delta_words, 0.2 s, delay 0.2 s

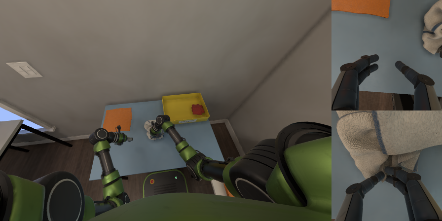R -71 888 337, 4 100 2, 88 -4 47, 0, tips 0 -13 144, 12 4 145, -12 2 146. L -291 788 260, -2 98 17, 99 0 14, 36, tips 0 28 146, 12 -26 147, -12 -26 147. Base. Head -8 56. Camera 1698, 0 83 56, 100 0 0

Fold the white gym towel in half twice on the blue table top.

R right 11 up 71 near 19 tipaway 0t500508497i500495498m500492496 L right 0 close 1t500500500i500500500m500500499 B500500500
